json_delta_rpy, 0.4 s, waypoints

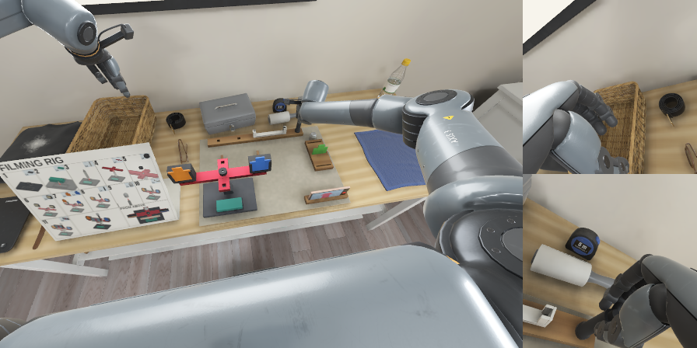R 738 -294 108, -1 1 -100, 96 -28 -1, 16, tips 17 30 124, 25 60 125, 6 63 125, -13 40 66. L 689 299 359, 0 0 -100, -87 -50 0, 40, tips 17 -18 123, 26 -75 124, 6 -75 125, -13 -40 67. Base. Head -10 58. Camera 118 -12 701, 52 -9 -85, -17 -98 0

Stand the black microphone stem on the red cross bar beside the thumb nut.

{"right": {"position": {"x": 0.2, "y": 0.0, "z": 3.0}, "rotation": {"roll": -0.1, "pitch": -0.5, "yaw": 0.5}, "grip": 0.08, "thumb": {"thumb_x": 0.4, "thumb_y": 8.5, "thumb_z": -2.4}, "index": {"index_x": -0.3, "index_y": -6.5, "index_z": -1.7}, "middle": {"middle_x": 0.0, "middle_y": -3.5, "middle_z": -1.0}, "ring": {"ring_x": -0.3, "ring_y": -0.1, "ring_z": -0.7}}, "left": {"position": {"x": -0.3, "y": -0.3, "z": 0.1}, "thumb": {"thumb_x": -0.1, "thumb_y": -0.1, "thumb_z": 0.0}, "index": {"index_x": 0.1, "index_y": 0.1, "index_z": 0.0}, "middle": {"middle_x": 0.0, "middle_y": -0.6, "middle_z": 0.0}, "ring": {"ring_x": -0.3, "ring_y": -0.8, "ring_z": -0.3}}, "head": {"pan": -0.1, "tilt": -0.1}}
